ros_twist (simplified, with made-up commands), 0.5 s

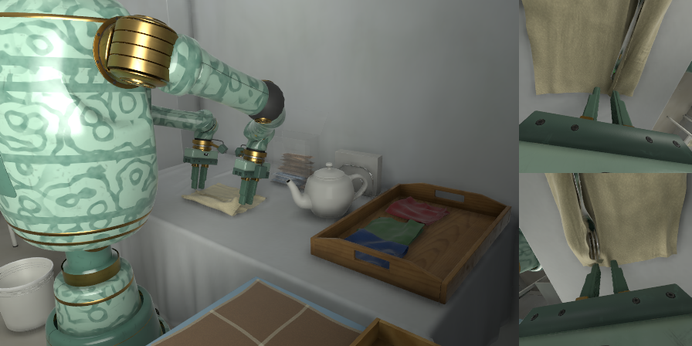R 465 -42 31, -30 4 -95, 96 1 -30, 20. L 467 191 28, -29 -4 -96, -96 0 29, 20. Base. Camera -332 -884 495, 68 66 -31, 69 -72 -5

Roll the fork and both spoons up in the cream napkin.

right_twist: {linear: {x: 0.018, y: -0.001, z: 0.057}, angular: {x: 0.04, y: -0.23, z: -0.02}}
right_gripper: {position: 0.023}
left_twist: {linear: {x: 0.015, y: 0.004, z: 0.057}, angular: {x: -0.03, y: -0.22, z: 0.00}}
left_gripper: {position: 0.021}
cmd_vel: {linear: {x: 0.000, y: 0.000}, angular: {z: 0.000}}
